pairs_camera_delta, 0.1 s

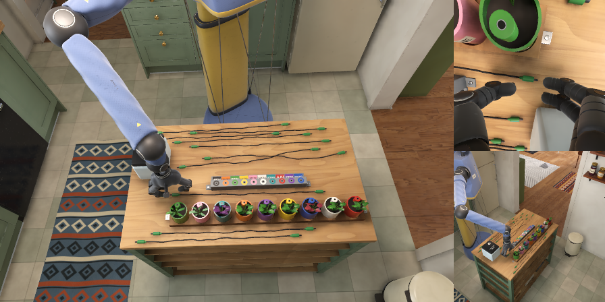R -222 164 1235, 4 49 87, -99 10 -1, 45, tips 0 -35 159, 15 33 160, -15 33 160. Base. Camera 2071, -4 -50 -87

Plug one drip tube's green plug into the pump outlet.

position x=+5 y=+2 z=+7 grip=-4 thumb thumb_x=+0 thumb_y=+3 thumb_z=+0 index index_x=+0 index_y=-5 index_z=+0 middle middle_x=+0 middle_y=-5 middle_z=+0 | base forward=+0 left=+0 turn_left=+0.0
